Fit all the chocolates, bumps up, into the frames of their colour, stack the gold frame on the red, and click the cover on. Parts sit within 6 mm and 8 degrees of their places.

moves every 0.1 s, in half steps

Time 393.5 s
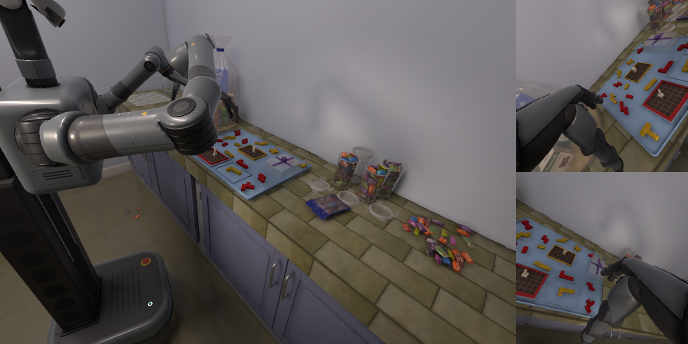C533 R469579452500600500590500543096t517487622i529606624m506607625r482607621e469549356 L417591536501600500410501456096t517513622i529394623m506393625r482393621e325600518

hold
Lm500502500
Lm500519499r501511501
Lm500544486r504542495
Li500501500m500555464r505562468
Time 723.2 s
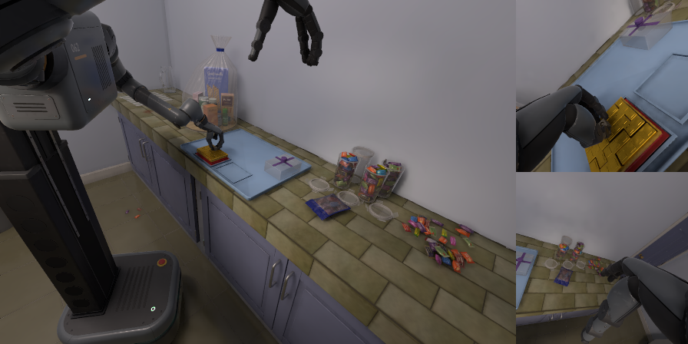C533 R512517379500600500599500517096t517489623i529604624m506605625r482605621e444504305 L458635506499600498416498446011t517465623i525437624m506439624r486457557e353567519

Lt500501500i500499500m500499500
L498496499503500499500t500501500
L498482499t500501500i500498500m500498500
L501464498t500502500i500498500m500498500
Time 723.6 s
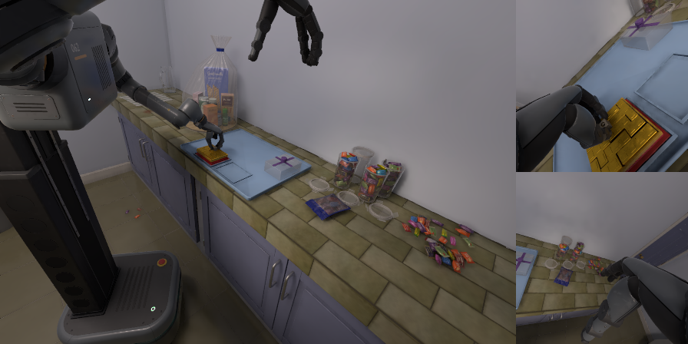C533 R512517379500600500599500517096t517489623i529604624m506605625r482605621e444504305 L458635506500600500416500445015t517468623i525435624m506437625r486457557e352567519

L512446496t500507500i501495500m500494500r500501502
L529438491t500504500i500497500m500497500r500501505e529486519
L556446482500502500500t500508500i501493500m500493500r500501505
L581460476500504500500t500509500i501491500m500492500r500501506
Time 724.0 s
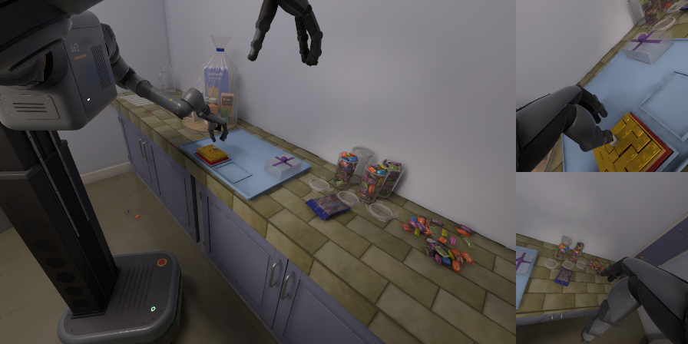C533 R512517379500600500599500517096t517489623i529604624m506605625r482605621e444504305 L464622504500600500416501446026t517474623i526430624m506432625r487459561e358566522

L600472471500506500500t500508500i501494500r500501505
L608482467500506500500i500498500m500496500r500501504
L609490465500504500500
L609496465500504500500
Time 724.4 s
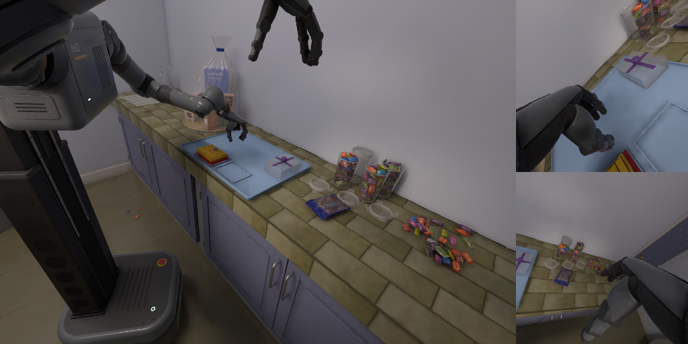C533 R512517379500600500599500516096t517489623i529604624m506605625r482605621e444504305 L487617497500600500414500449040t517481623i526424624m506425625r487460566e381572518

L610500466501506498500e606506466
L610500468501506498500
L610500468501506498500
L608502467
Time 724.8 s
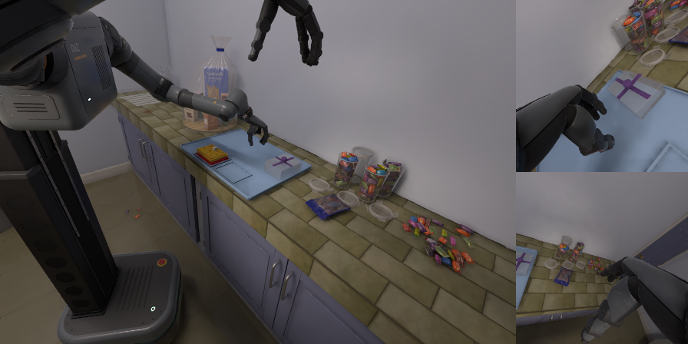C533 R512517379500600500599500516096t517489623i529604624m506605625r482605621e444504305 L511617489499600500412500453040t517481623i526424624m506425625r487460566e404573509

L610502468501504498500
L607504469501506498500
L595514473499506497500
L576524479
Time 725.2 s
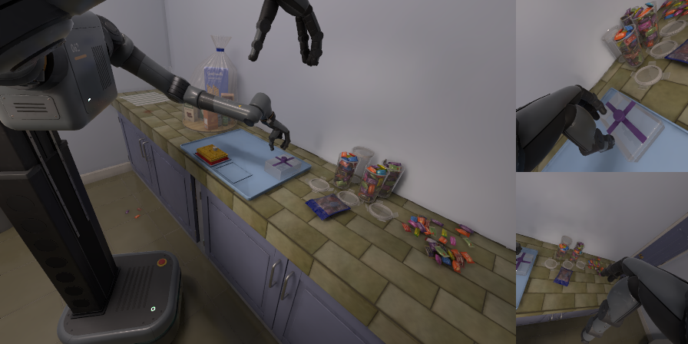C533 R512517379500600500599500516096t517489623i529604624m506605625r482605621e444504305 L534619482499600500410499457040t517481623i526424624m506425625r487460566e424568495

L545532487501502498500
L519532494
L504522501
hold
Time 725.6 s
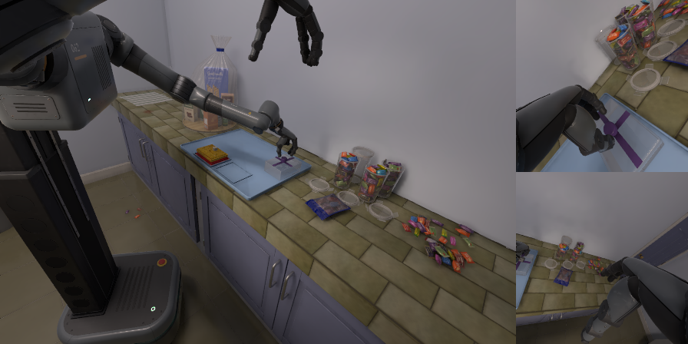C533 R512517379500600500599500517096t517489623i529604624m506605625r482605621e444504305 L541624479499600501409500458040t517481623i526424624m506425625r487460566e430566487

hold
hold
L500508500
L500516500
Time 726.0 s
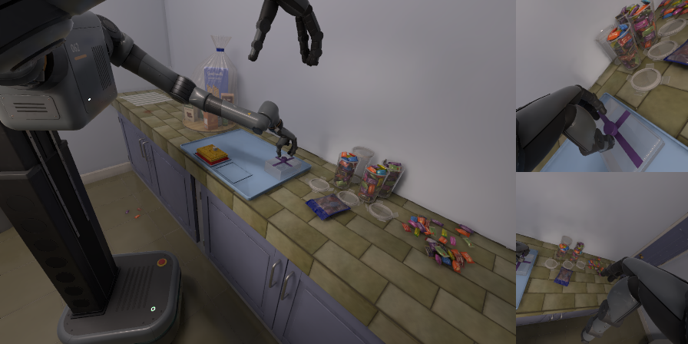C533 R512517379500600500599500517096t517489623i529604624m506605625r482605621e444504305 L541625480500600501409500458040t517481623i526424624m506425625r487460566e430566487

L498520499
L498522499
L499520502
L499512502
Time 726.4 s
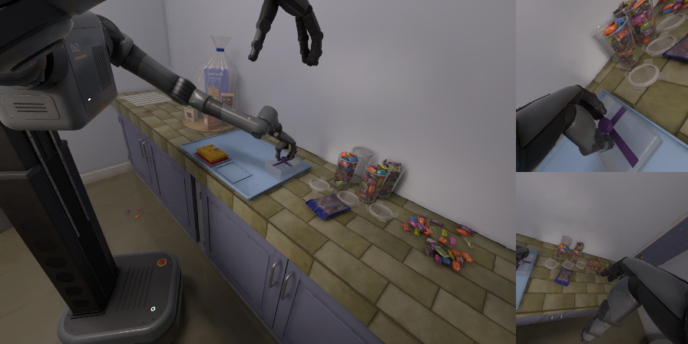C533 R512517379500600500599500517096t517489623i529604624m506605625r482605621e444504305 L541630480500600501409500458040t517481623i526424624m506425625r487460566e430567485

L500506500
L501504498
hold
hold
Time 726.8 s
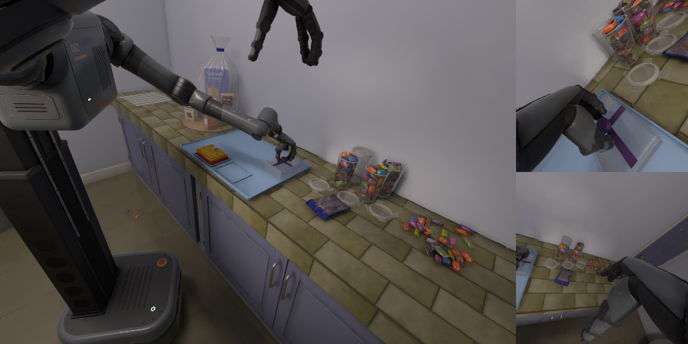C533 R512517379500600500599500517096t517489623i529604624m506605625r482605621e444504305 L541631479500600501409500458040t517481623i526424624m506425625r487460566e430567484

Lt500497500i500502500m500503500
Lt500494500i500504500m500505500
Li500504500m500505500
Lt500496500i500504500m500505500
Lt500497500i500504500m500505500
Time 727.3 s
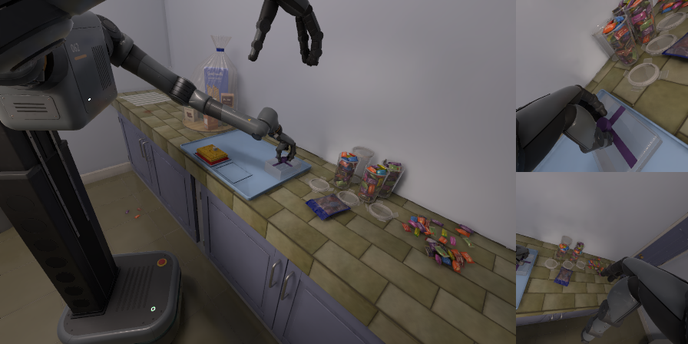C533 R512517379500600500599500517096t517489623i529604624m506605625r482605621e444504305 L541631479500600501409500458030t517476623i526429624m506430625r487460566e430567484

Lt500497500i500504500m500505500
Lt500497500i500504500m500505500
Lt500496500i500504500m500505500
Lt500501500i500504500m500500499
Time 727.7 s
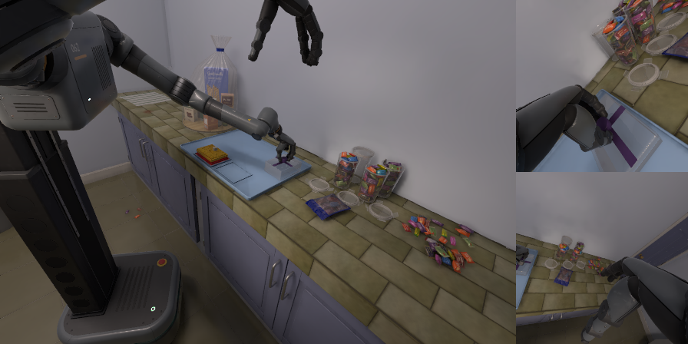C533 R512517379500600500599500517096t517489623i529604624m506605625r482605621e444504305 L541631479500600501409500458023t517474624i525434625m506436625r487460566e430567484

Li500504500m500499499
Lt500492498i500502499m500505498
Lt501483496i500505499m500509498r500500497
Lt501486497i500503499m500506499
Lt501486497i500505499m500507498r500500497
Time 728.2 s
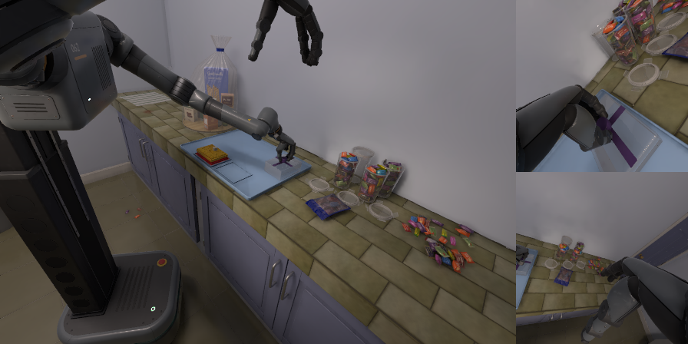C533 R512517379500600500599500517096t517489623i529604624m506605625r482605621e444504305 L541631479500600501409500458020t517473623i525435625m506436625r487460564e430567484

Lt501486496i500506498m500508497r500500497
Lr500500497
Lt501485496r500500497
Lr500500497
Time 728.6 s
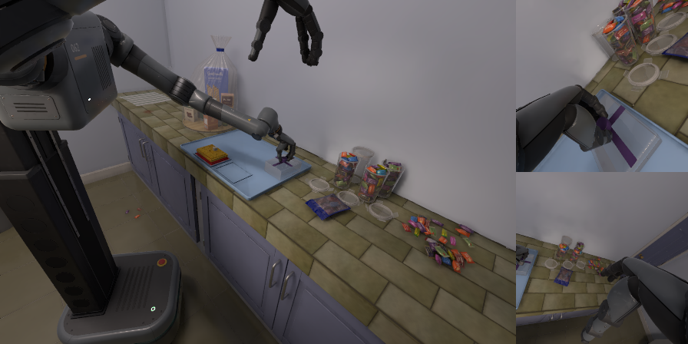C533 R512517379500600500599500517096t517489623i529604624m506605625r482605621e444504305 L541631479500600501409500458020t517472623i525435624m506436625r487460560e430567484

hold
L500496500
L497480501r500499499
L495462502498502499500e490496533
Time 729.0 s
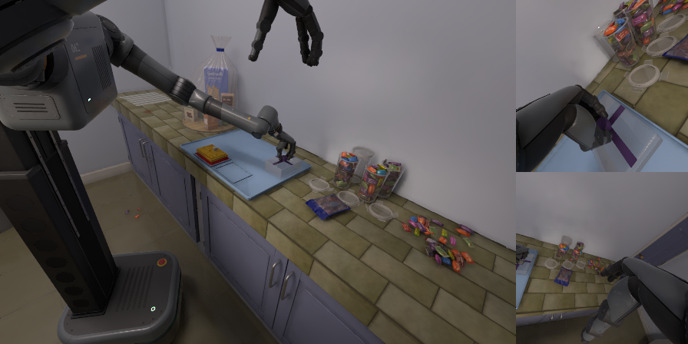C533 R512517379500600500599500517096t517489623i529604624m506605625r482605621e444504305 L541628479500600500409500458020t517472623i525435624m506436625r487459558e430567485

L479452505498512499500e476500555
L456448510500522500500m500509496r500499499
L431456520500534500500t502482495i499507498m500510496
L410468525499546502500t502480494i499508498m500511496r500499499
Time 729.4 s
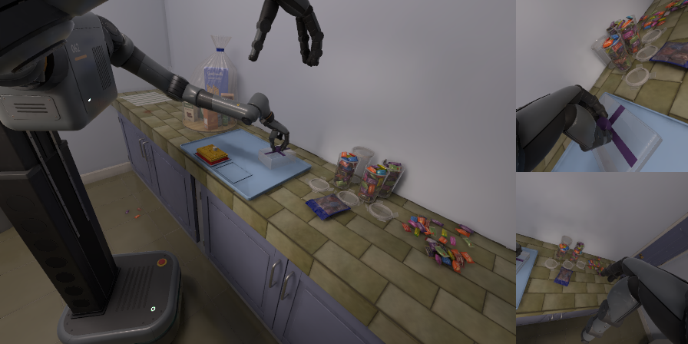C533 R512517379500600500599500517096t517489623i529604624m506605625r482605621e444504305 L530618483501600501403501477020t517472623i525435624m506436624r487458557e420568500

L399478527499552502500r500499499
L394486527497554501500
L392494527499554502500m500511495
L394498527499554502500e411448574
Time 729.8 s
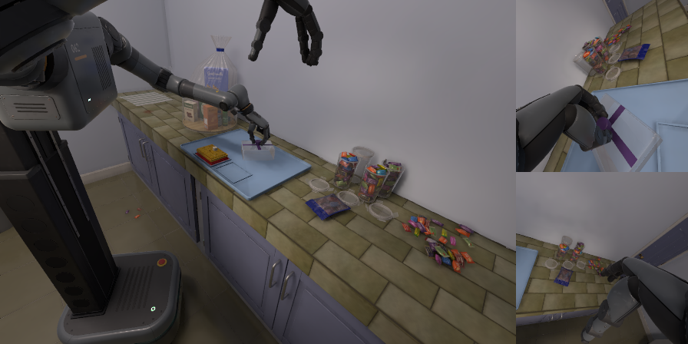C533 R512517379500600500599500517096t517489623i529604624m506605625r482605621e444504305 L507615488501600501401501517020t517472623i525435624m506437624r486457556e399565519

L394500527497556501500
L394500529497556503500
L395498530499554502500
L395498530499554502500
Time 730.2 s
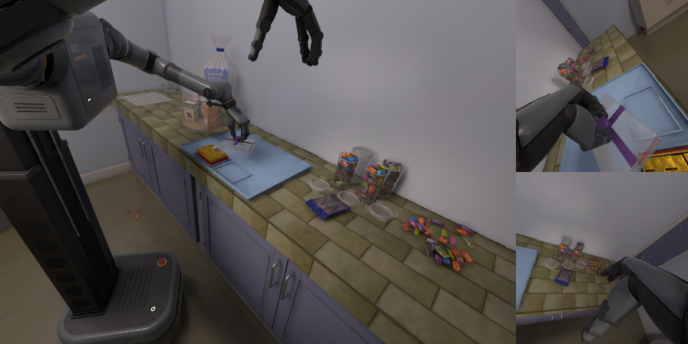C533 R512517379500600500599500517096t517489623i529604624m506605625r482605621e444504305 L484615494501600501417500555019t517472623i525435624m506437624r486457556e382549532

L394500529499554502500
L398498529499552502500
L403498526499550502500
L415500522497546501500
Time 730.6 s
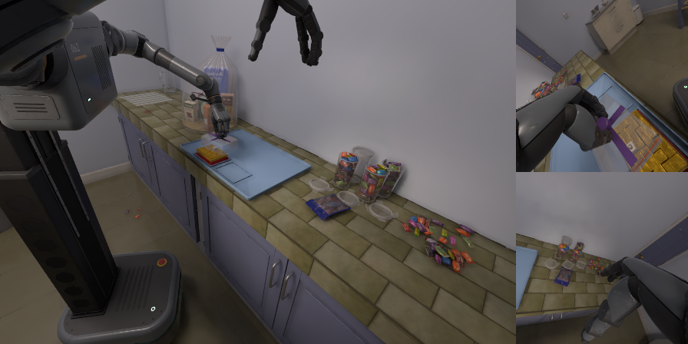C533 R512517379500600500599500517096t517489623i529604624m506605625r482605621e444504305 L462615500501600501444500583019t517472623i525435624m506437624r486457556e370534536

L439504516497532501500
L464508510499518502500
L485506505499510502500
hold
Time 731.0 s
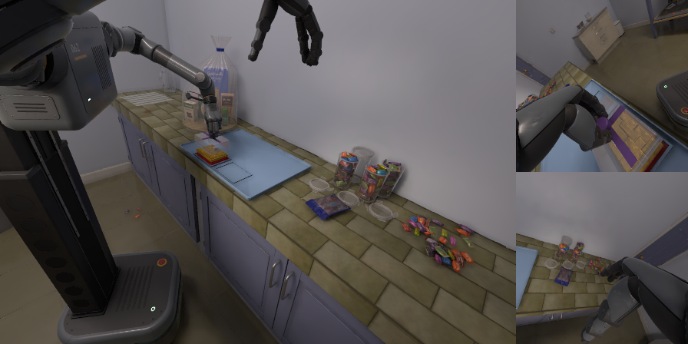C533 R512517379500600500599500517096t517489623i529604624m506605625r482605621e444504305 L455617502501600500455501589019t517472623i525435624m506437624r486457556e367531536

hold
hold
hold
L497500501502498501500
L495504502503498499500
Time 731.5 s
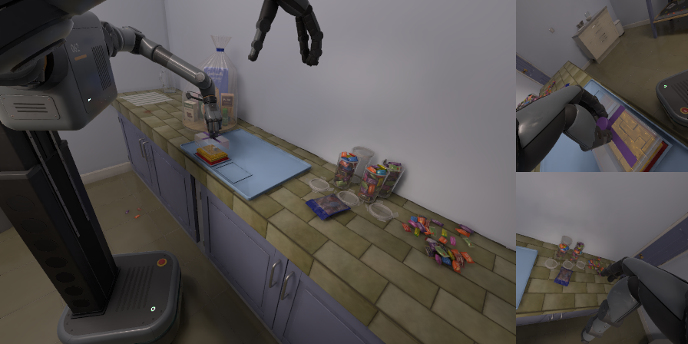C533 R512517379500600500599500517096t517489623i529604624m506605625r482605621e444504305 L455617502500600500455500589019t517472623i525435624m506437624r486457556e367531536

L495506502
L496506501503500499500
L498506499
L500510500
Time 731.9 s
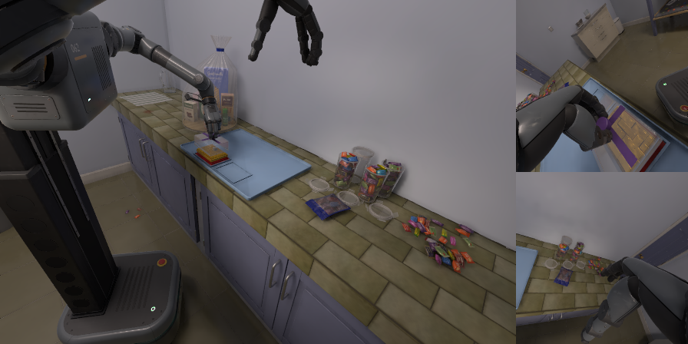C533 R512517379500600500599500517096t517489623i529604624m506605625r482605621e444504305 L454618502501600502454499589019t517472623i525435624m506437624r486457556e367530536

L500510500
L498510499
L500510500
L500512500
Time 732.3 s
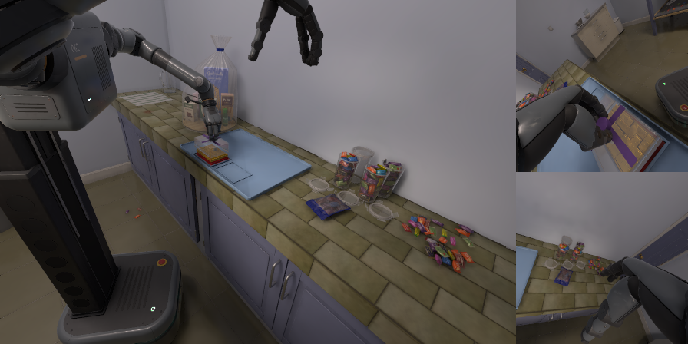C533 R512517379500600500599500517096t517489623i529604624m506605625r482605621e444504305 L454621502501600502454499589019t517472623i525435624m506437624r486457556e367532536

L500510500
L500510500
L500510500
L500510500
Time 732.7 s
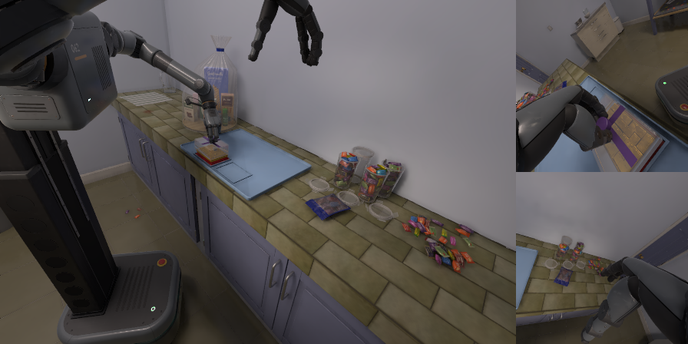C533 R512517379500600500599500517096t517489623i529604624m506605625r482605621e444504305 L454623502501600502454499589019t517472623i525435624m506437624r486457556e367534535

L500510500
L500510500
L500510500
L502510501
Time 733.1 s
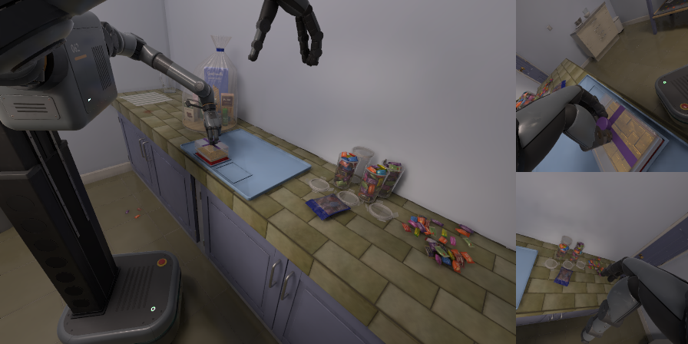C533 R512517379500600500599500517096t517489623i529604624m506605625r482605621e444504305 L454625502501600502454499589019t517472623i525435624m506437624r486457556e367536535

L503510499
L501510498
L498512499
L500510500
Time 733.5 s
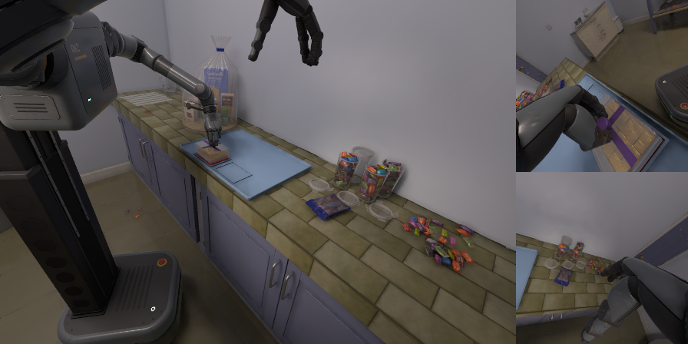C533 R512517379500600500599500517096t517489623i529604624m506605625r482605621e444504305 L455628502501600502454499589019t517472623i525435624m506437624r486457556e368539535

L500508500
L500506500
L500504500
L500502500
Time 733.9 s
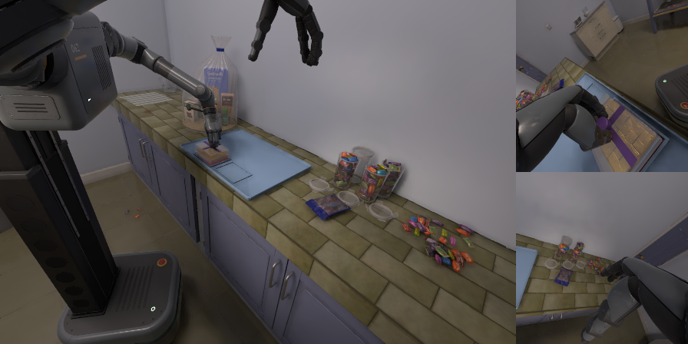C533 R512517379500600500599500517096t517489623i529604624m506605625r482605621e444504305 L455630502501600502454499589019t517472623i525435624m506437624r486457556e368540535

hold
L498500499
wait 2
L500502500
L500506500
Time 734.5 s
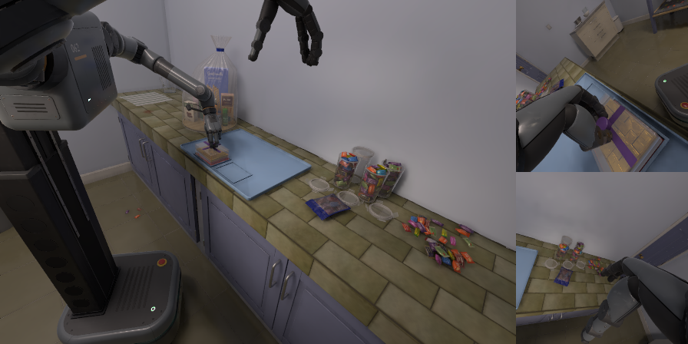C533 R512517379500600500599500517096t517489623i529604624m506605625r482605621e444504305 L455630502501600502454499589019t517472623i525435624m506437624r486457556e368540535

L500512500
L500516500
L497522501500502500500
L497526501
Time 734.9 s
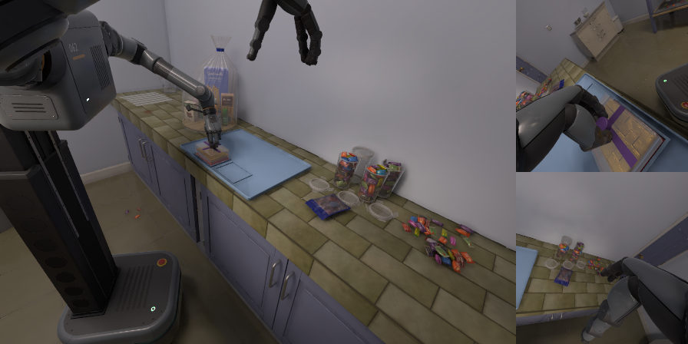C533 R511517378500600501599499517096t517489623i529604624m506605625r482605621e444504305 L455630502502600502455500589019t517473623i525436624m506437624r486457556e368541534

L497528503
L497530503
hold
L497530503
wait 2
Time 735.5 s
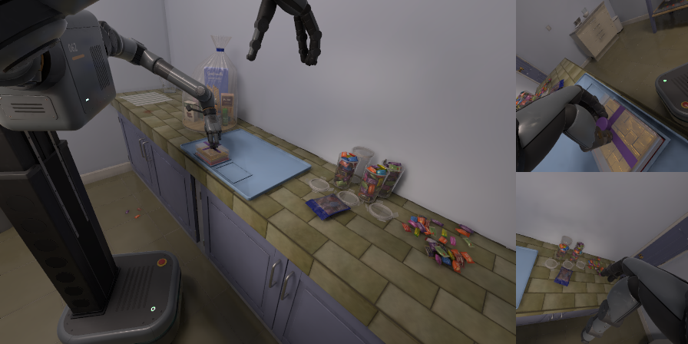C533 R511517378501600501599499517096t517489623i529604624m506605625r482605621e444504305 L455630502502600502455499589019t517473623i525436624m506438624r486457556e368541534

L501510503
L499514504
L499512502
L497508501
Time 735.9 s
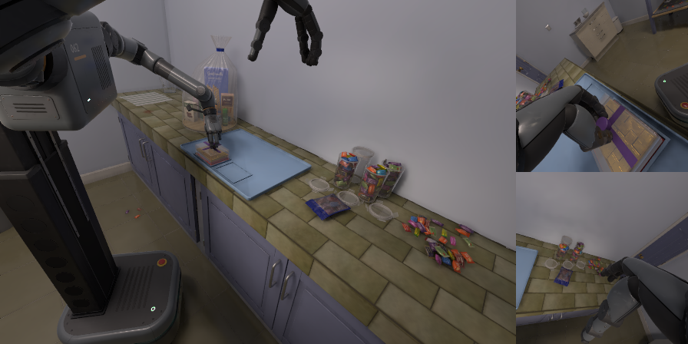C533 R512517379500600500599500517096t517489623i529604624m506605625r482605621e444504305 L455630502502600501455499589019t517473623i525436624m506438624r486457556e368541534

L499504502
L499502502
hold
hold
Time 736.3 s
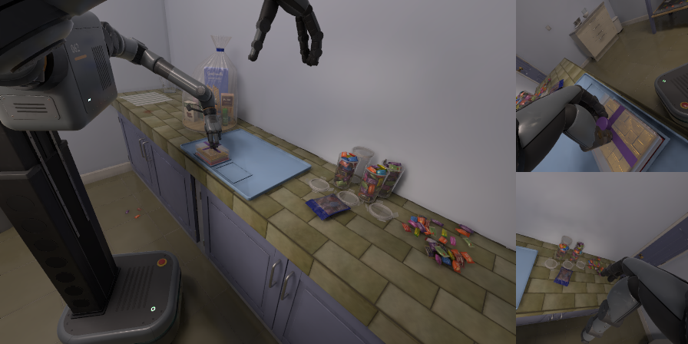C533 R512517379500600500599500516096t517489623i529604624m506605625r482605621e444504305 L455630502502600502455499589019t517472623i525436624m506437624r486457556e368541534

hold
L499500502
L499498502
L500498500
L500498500i499509497
hold
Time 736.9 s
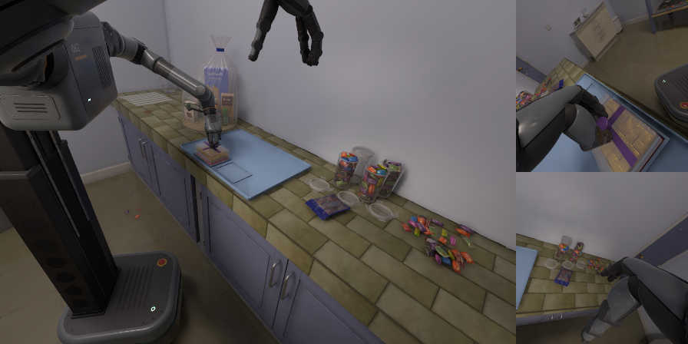C533 R512517379500600500599500517096t517489623i529604624m506605625r482605621e444504305 L455630502501600502455499589019t517472623i525436624m506437624r486457556e368540534

hold
L500496500
L500494500
hold
L500494500
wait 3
L498498499
hold
L500498500
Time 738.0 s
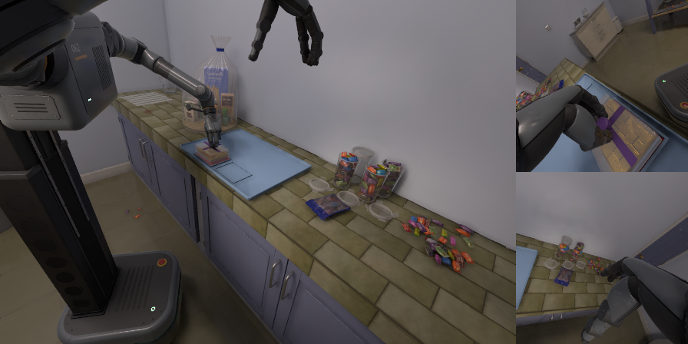C533 R512517379500600500599500517096t517489623i529604624m506605625r482605621e444504305 L455630502502600502455499589019t517472623i525436624m506437624r486457556e368540535

L500498500
Lt501488497i500505499m500506498
L500496500t500498500i500501500m500501500
L500494500497500501500t500501500i500499500m500499500
L500496500497500503500t500501500i500499500
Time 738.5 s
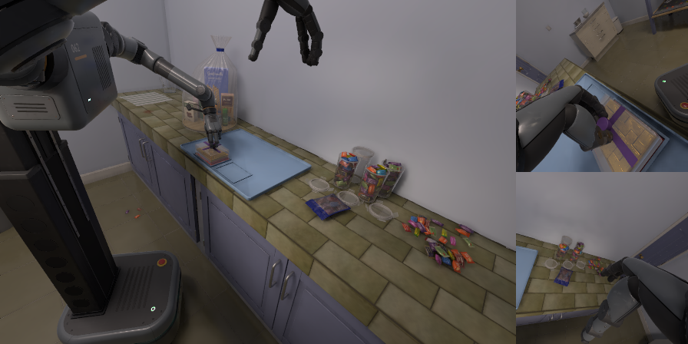C533 R512517379500600500599500517096t517489623i529604624m506605625r482605621e444504305 L455629502501600501455500589023t517474624i525434625m506435625r486457556e368540534

L500490500t500502499i500498499m500499499
L500474500t500502500i500498500m500498500
L500450500t500507500i501493500m500491500r500501503
L498422499t500507500i501493500m500490500r500501505
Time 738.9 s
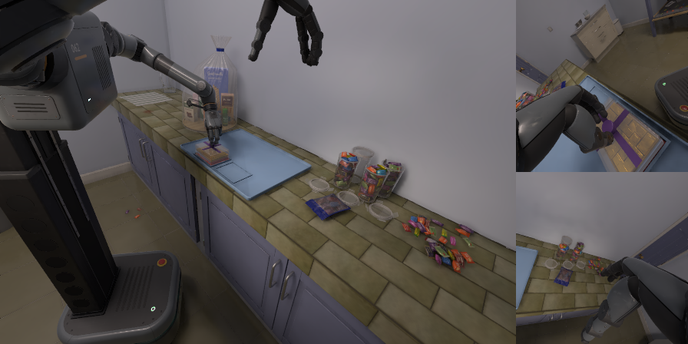C533 R512517379500600500599500517096t517489623i529604624m506605625r482605621e444504305 L455623502500600500455500589029t517477624i526431624m506432624r486458557e368536535

L500402500t500502500i500497500m500496500r500501505
L500396500t500505500i501494500m500494500r500501506
L500406500t500510500i501490500m500490500r500501505
L501430498t500510500i501489500m500489500r500501504
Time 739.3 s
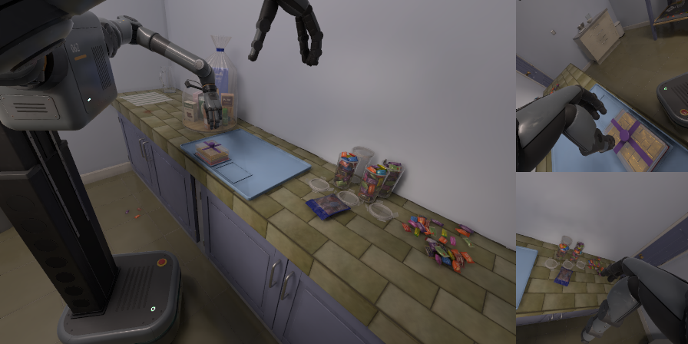C533 R512517379500600500599500517096t517489623i529604624m506605625r482605621e444504305 L455602502500600501455500589046t517485624i526422624m506422624r487459564e366519536

L503460499
L502482501
L499496502
Lt500501500
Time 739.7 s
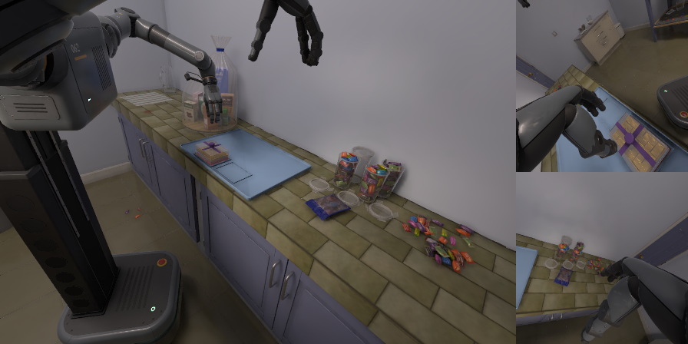C533 R512517379500600500599500517096t517489623i529604624m506605625r482605621e444504305 L455597502500600500455500589059t517491624i527415624m506415624r487460566e366514535

L500500500500498500500
L500500500
hold
hold
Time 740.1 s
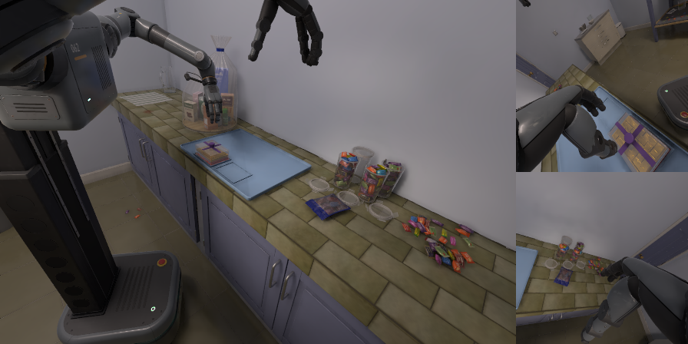C533 R512517379500600500599500517096t517489623i529604624m506605625r482605621e444504305 L455597502500600500454500589060t517492624i527415624m506415624r487460566e366514535

hold
hold
hold
hold
